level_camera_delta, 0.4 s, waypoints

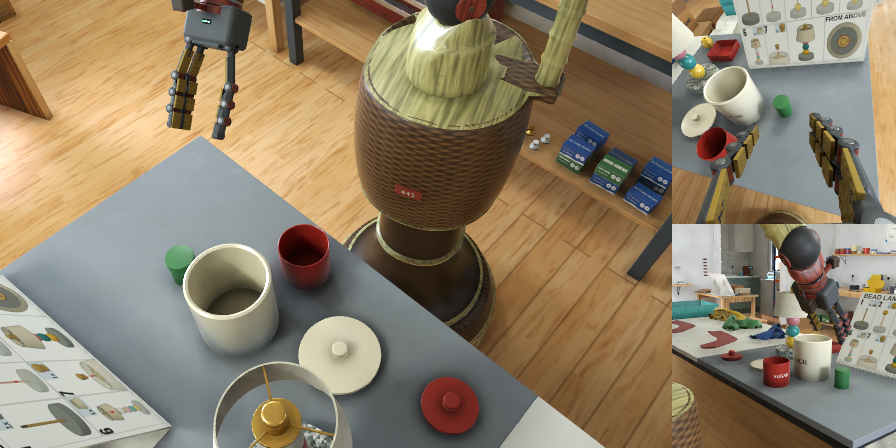R -222 656 678, -23 70 -68, -87 17 47, 68. Camera 867, -1 81 59, 100 1 0

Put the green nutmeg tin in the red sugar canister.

R474553392554483489500
